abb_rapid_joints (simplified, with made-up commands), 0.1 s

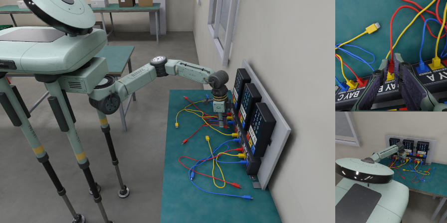R joints -59 99 85 95 -95 -84 -24, 794 92 89, 19 -5 -98, 22 98 -1, 11. Torso joints 618. Base. Camera 673 -767 777, -15 79 -59, 99 17 -2
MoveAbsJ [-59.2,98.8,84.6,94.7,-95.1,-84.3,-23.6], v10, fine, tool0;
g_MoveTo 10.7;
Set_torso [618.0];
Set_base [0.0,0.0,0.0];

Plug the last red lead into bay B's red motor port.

MoveAbsJ [-56.5,98.1,87.9,91.9,-90.8,-83.2,-40.2], v200, fine, tool0;
g_MoveTo 0.0;
Set_torso [619.2];
Set_base [0.2,0.0,0.0];
